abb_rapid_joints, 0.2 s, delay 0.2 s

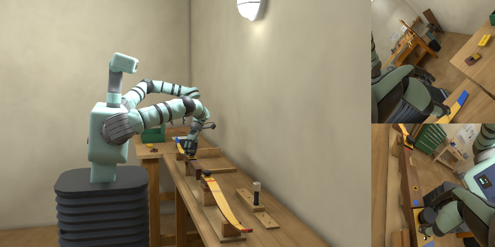R joints 116 7 -103 58 -91 132 -25, 410 56 141, -1 1 -100, -74 -67 0, 40, tips 13 12 105, 18 66 105, 3 65 105. L joints 116 83 -120 78 -119 149 -54, 409 476 217, 1 0 -100, 100 -1 1, 58, tips 13 -4 105, 17 -74 105, 3 -75 106. Torso joints 250. Base. Camera 88 -1505 583, 18 97 -18, 98 -19 -1
T_ROB_R: MoveAbsJ [115.8,6.6,-102.8,58.2,-91.3,132.0,-24.9], vmax, fine, tool0;
T_ROB_R: g_MoveTo 40.4;
T_ROB_R: Set_thumb [12.6,12.5,104.7];
T_ROB_R: Set_index [17.8,65.6,105.4];
T_ROB_R: Set_middle [2.9,65.3,105.5];
T_ROB_L: MoveAbsJ [115.9,83.1,-120.2,77.9,-119.3,148.8,-53.6], vmax, fine, tool0;
T_ROB_L: g_MoveTo 58.2;
T_ROB_L: Set_thumb [13.0,-3.7,104.6];
T_ROB_L: Set_index [17.2,-74.1,105.2];
T_ROB_L: Set_middle [3.0,-74.9,105.7];
Set_torso [249.6];
Set_base [0.0,0.0,0.0];

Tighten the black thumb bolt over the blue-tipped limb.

T_ROB_R: MoveAbsJ [125.8,6.2,-106.4,76.3,-102.6,119.1,-53.6], vmax, fine, tool0;
T_ROB_R: g_MoveTo 40.9;
T_ROB_R: Set_thumb [12.7,12.3,104.7];
T_ROB_R: Set_index [17.8,65.7,105.4];
T_ROB_R: Set_middle [2.9,65.3,105.4];
T_ROB_L: MoveAbsJ [115.9,83.0,-120.1,77.9,-119.2,148.9,-53.6], vmax, fine, tool0;
T_ROB_L: g_MoveTo 58.4;
T_ROB_L: Set_index [17.2,-73.8,105.1];
T_ROB_L: Set_middle [3.0,-75.0,105.7];
Set_base [0.0,0.2,0.0];
